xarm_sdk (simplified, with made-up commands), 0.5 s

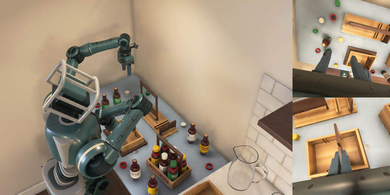R 316 59 121, 57 -1 -82, -1 -100 0, 5. L 490 281 326, 0 0 -100, 0 -100 0, 50. Base. Camera -226 -1058 1440, 40 63 -66, 84 -55 -2
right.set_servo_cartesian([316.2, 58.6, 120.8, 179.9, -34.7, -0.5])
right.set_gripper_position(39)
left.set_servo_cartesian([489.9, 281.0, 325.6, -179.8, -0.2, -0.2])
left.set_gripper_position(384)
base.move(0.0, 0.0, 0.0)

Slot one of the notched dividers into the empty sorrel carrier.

right.set_servo_cartesian([322.2, 58.6, 109.9, 179.7, -32.3, -0.4])
right.set_gripper_position(1)
left.set_servo_cartesian([490.0, 280.7, 325.6, -179.7, -0.1, -0.1])
base.move(-0.1, 0.1, 0.0)
